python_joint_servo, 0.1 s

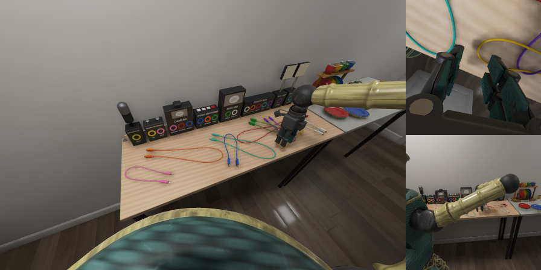R joints 139 55 31 117 -71 -72 8, 619 -365 906, -9 -5 -99, 58 -81 -1, 40. Torso joints 560. Base. Head 5 46. Camera 131 5 1410, 70 6 -72, 8 -100 0
arm.servo_j([2.428, 0.959, 0.543, 2.044, -1.233, -1.251, 0.138])
arm.gripper.move(0.040)
torso.move(0.560)
base.move(0.000, 0.000, 0.000)
head.move(0.079, 0.798)

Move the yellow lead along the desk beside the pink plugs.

arm.servo_j([2.427, 0.962, 0.535, 2.041, -1.243, -1.246, 0.135])
